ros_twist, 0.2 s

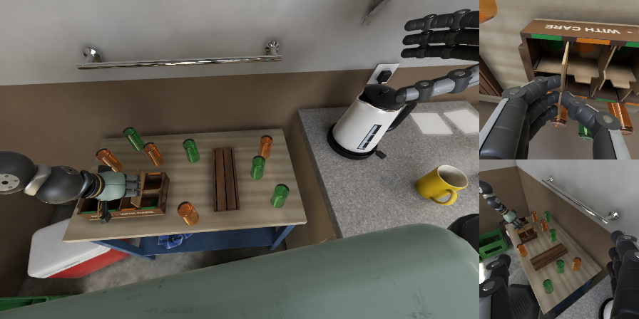R 354 -326 544, 57 69 -44, 79 -61 7, 126, tips 0 -75 145, 23 74 147, 0 74 147, -23 74 147. L 455 275 139, 39 -17 -91, 16 98 -12, 0, tips 0 9 144, 23 -5 146, 0 -5 147, -23 -5 146. Base. Camera 122 -14 708, 55 -10 -83, -19 -98 0

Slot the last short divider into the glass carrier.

right_twist: {linear: {x: 0.000, y: 0.000, z: 0.000}, angular: {x: 0.00, y: 0.00, z: 0.00}}
right_gripper: {position: 0.126}
right_thumb: {thumb_x: 0.000, thumb_y: 0.000, thumb_z: 0.000}
right_index: {index_x: 0.000, index_y: 0.000, index_z: 0.000}
right_middle: {middle_x: 0.000, middle_y: 0.000, middle_z: 0.000}
right_ring: {ring_x: 0.000, ring_y: 0.000, ring_z: 0.000}
left_twist: {linear: {x: 0.013, y: -0.004, z: -0.016}, angular: {x: 0.00, y: 0.22, z: 0.00}}
left_gripper: {position: 0.000}
left_thumb: {thumb_x: 0.000, thumb_y: 0.000, thumb_z: 0.000}
left_index: {index_x: 0.000, index_y: 0.000, index_z: 0.000}
left_middle: {middle_x: 0.000, middle_y: 0.000, middle_z: 0.000}
left_ring: {ring_x: 0.000, ring_y: 0.000, ring_z: 0.000}
cmd_vel: {linear: {x: 0.000, y: 0.000}, angular: {z: 0.00}}
